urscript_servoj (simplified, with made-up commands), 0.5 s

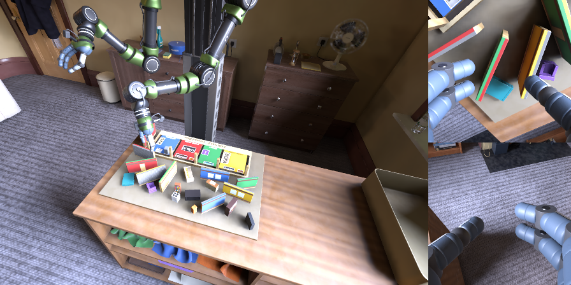R joints 40 2 137 48 -105 71, 490 -423 432, 69 -33 -64, -27 -94 20, 30, tips 0 -24 146, 12 23 147, -12 23 147. L joints -32 26 72 -37 -92 -100, 585 -20 195, -2 -4 -100, 63 78 -4, 48, tips 0 33 145, 12 -32 146, -12 -32 146. Torso joints 770. Base. Camera 1139 396 825, -72 -15 -68, -28 96 8
right: servoj([0.6902, 0.0309, 2.3941, 0.8359, -1.8310, 1.2382])
right: rq_move(194)
right: set_thumb([0.000, -0.024, 0.146])
right: set_index([0.012, 0.023, 0.147])
right: set_middle([-0.012, 0.023, 0.147])
left: servoj([-0.5550, 0.4542, 1.2593, -0.6535, -1.5995, -1.7483])
left: rq_move(157)
left: set_thumb([0.000, 0.033, 0.145])
left: set_index([0.012, -0.032, 0.146])
left: set_middle([-0.012, -0.032, 0.146])
set_torso([0.770])
set_base([0.000, 0.000, 0.0000])

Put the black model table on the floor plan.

right: servoj([0.6918, 0.0300, 2.3960, 0.8374, -1.8321, 1.2382])
left: servoj([-0.4720, 0.6290, 1.0380, -0.5218, -1.2284, -2.2106])
set_base([0.000, 0.000, -0.0002])
